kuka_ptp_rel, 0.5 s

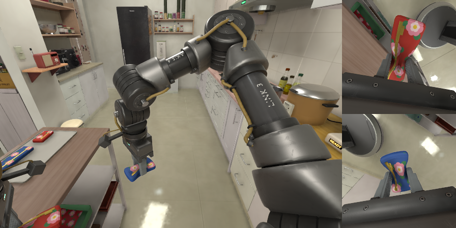R joints 131 24 -124 117 -60 26 -92, 469 -197 1007, 0 0 -100, 100 1 0, 35. L joints 134 10 -127 113 -49 30 -81, 467 109 1007, 0 0 -100, -100 0 0, 33. Torso joints 670. Base. Head -38 28. Camera 123 -57 1394, 70 -54 -47, -62 -79 0

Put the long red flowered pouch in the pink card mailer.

R: PTP_REL {A1 -0.11, A2 -0.04, A3 0.00, A4 -0.08, A5 0.05, A6 -0.07, A7 -0.01}
R: GRIP(34.9)
L: PTP_REL {A1 0.07, A2 -0.06, A3 0.05, A4 -0.03, A5 -0.04, A6 0.10, A7 0.04}
L: GRIP(32.7)
SET_base({forward 0.1, left 0.0, turn_left 18.04})
